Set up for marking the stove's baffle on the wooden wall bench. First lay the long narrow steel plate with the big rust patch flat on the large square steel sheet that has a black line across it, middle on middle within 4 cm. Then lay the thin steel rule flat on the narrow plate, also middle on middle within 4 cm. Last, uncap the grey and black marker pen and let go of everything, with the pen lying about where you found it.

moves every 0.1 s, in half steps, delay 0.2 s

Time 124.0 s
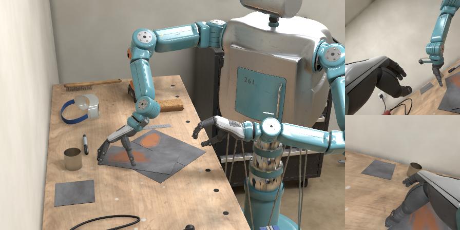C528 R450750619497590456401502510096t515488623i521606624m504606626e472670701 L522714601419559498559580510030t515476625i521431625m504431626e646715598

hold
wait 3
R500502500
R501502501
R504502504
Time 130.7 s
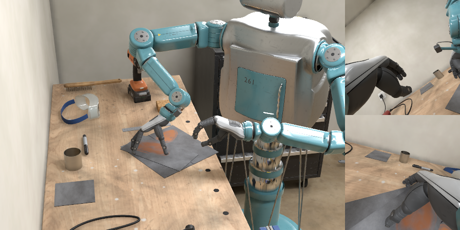C528 R480750638498590456401502510096t515488623i521606624m504606625e469672709 L522714601419559498559580510030t515476625i521431625m504431626e646715598

R518510489
hold
hold
R500502500
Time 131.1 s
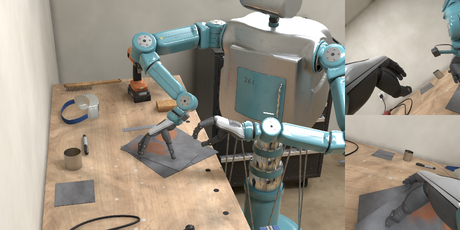C528 R485752634498590456401502510096t515488623i521606624m504606625e472673701 L522714601419559498559580510030t515476625i521431625m504431626e646715598

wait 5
R501500501
R507500504
R516500506m500499500
R522502509
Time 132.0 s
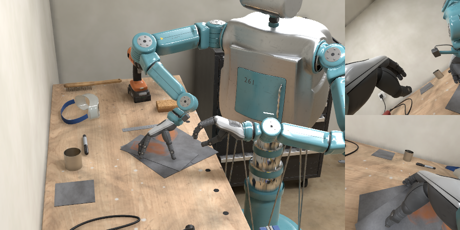C528 R485752634497590456401502510096t515488623i521606624m504607625e472674700 L522714601419559498559580510030t515476625i521431625m504431626e646715598

R525502511
R526500513
R529500513
R529500513m499497501
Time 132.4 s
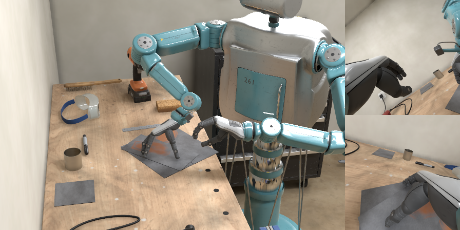C528 R489752636498590456401502510096t515488623i521606624m505608625e472675699 L522714601419559498559580510030t515476625i521431625m504431626e646715598

R527502511
R520500510m498496501
R515502508
R509502505
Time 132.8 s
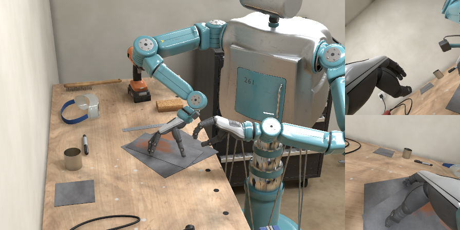C528 R495752638498590456400502510096t515488623i521606624m505608625e473676697 L522714601419559498559580510030t515476625i521431625m504431626e646715598

Rm498496501
hold
Rm498496501
Rm498496501
